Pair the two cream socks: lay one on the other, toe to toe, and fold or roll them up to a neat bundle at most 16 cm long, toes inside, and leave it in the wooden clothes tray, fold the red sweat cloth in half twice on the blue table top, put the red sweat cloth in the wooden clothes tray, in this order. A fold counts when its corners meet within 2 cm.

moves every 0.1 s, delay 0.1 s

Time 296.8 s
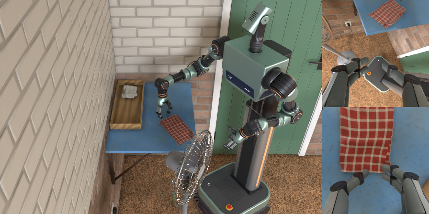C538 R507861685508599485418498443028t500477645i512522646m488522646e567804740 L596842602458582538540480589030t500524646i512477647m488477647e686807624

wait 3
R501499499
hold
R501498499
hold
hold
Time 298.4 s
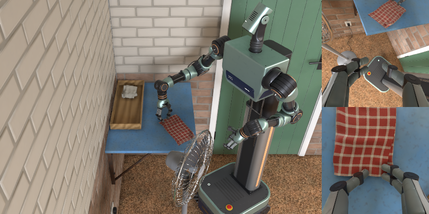C538 R508867685510597478419495442028t500477645i512522646m488521646e568804741 L597842602458582538540480589030t500524646i512477647m488477647e686807624

R501502500
R501502500500500500500m500501501
Rt500500501
hold
Rt500503500i500496500m500497500
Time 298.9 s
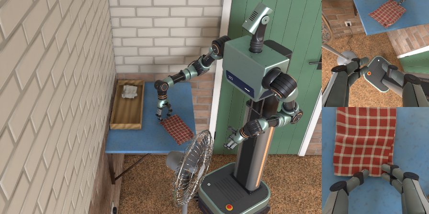C538 R508867685510597477419495442028t500477645i512522646m488521646e568804741 L597842602458582538540480589030t500524646i512477647m488477647e686807624

R502502500t500505500i500495500m500495500
R503501501500500501500t500505500
R503501502t500505500i500495500m500496500
R503501502499500501500t500505500i500495500m500496500
R503501502t500504500i500495500m500496500
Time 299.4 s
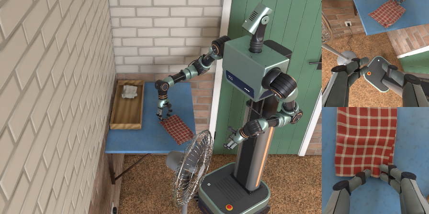C538 R508867685509597477419494442018t500482645i512517646m488517646e569803742 L597842602458582538540480589030t500524646i512477647m488477647e686807624

R503501502t500504500i500495500m500496500
R504501502t500504500i500495500m500496500
Rt500504500i500495500m500496500
R503501502t500504500i500495500m500496500
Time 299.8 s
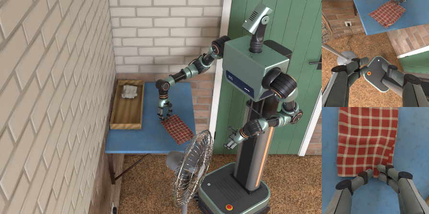C538 R509867686508597476419493442008t500487645i512511647m488514646e569802744 L597842602458582538540480589030t500524646i512477647m488477647e686807624

R504501502t500504500i500495500m500496500
Rt500505500i500495500m500500501
Rt500505500i500495500
Rt500505500i500494500
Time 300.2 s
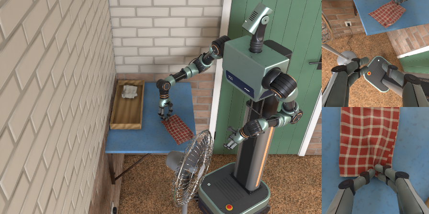C538 R510867686508597476419492442002t500491646i512506647m488513647e570801745 L597842602458582538540480589030t500524646i512477647m488477647e686807624

Rt500502499i500498499m500498499
Rt500506497i500494497m500494498
Rt500511495i500491496m500490497
Rt500513494i500489495m500489496
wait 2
R501499501
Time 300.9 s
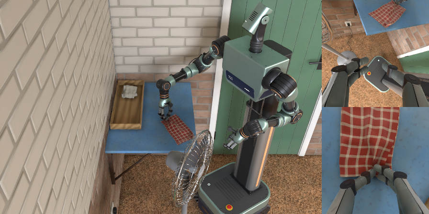C538 R510867686508597476419493442000t500492646i512504647m488512646e570801745 L597842602458582538540480589030t500524646i512477647m488477647e686807624

R502495501
R503490500
R503484499
R503482499
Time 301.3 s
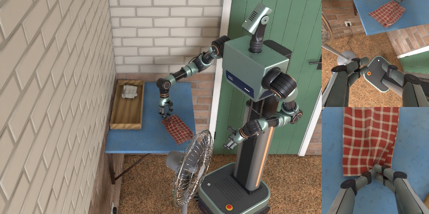C538 R511865686508597476419493442000t500494645i512504647m488504644e569800747 L596842602458582538540480589030t500524646i512477647m488477647e686807624

R503482500
R502486499m500499500
R501491499
hold
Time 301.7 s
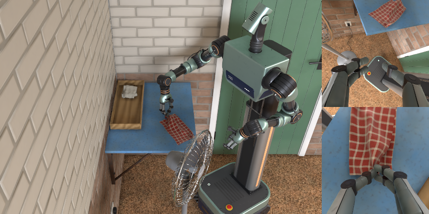C538 R511858686508597477419493442000t500494645i512504647m488504644e567795751 L596842602458582538540480589030t500524646i512477647m488477647e686807624

hold
hold
R503496500502500500500
R505492500504500500500
R508487499504500499500
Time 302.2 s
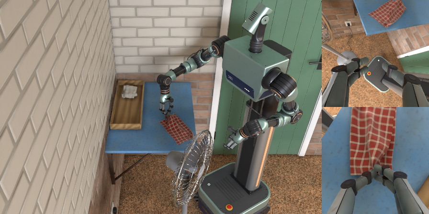C538 R512857686508597478419494442000t500495645i512504647m488504644e567795751 L596842602458582538540480589030t500524646i512477647m488477647e686807624

R510483498504500499500
R513481499505500499500
R514483500505500499500
R516485500504500499500
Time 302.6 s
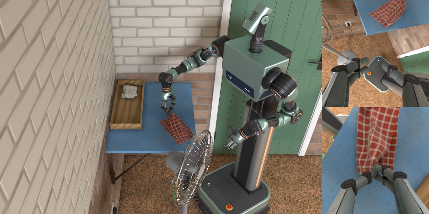C538 R515851686510598484419498441000t500495645i512504647m488504644e566794752 L596842602458582538540480589030t500524646i512477647m488477647e686807624

R516486499504500499500
R514489500
R509493499502499500500
R505496500
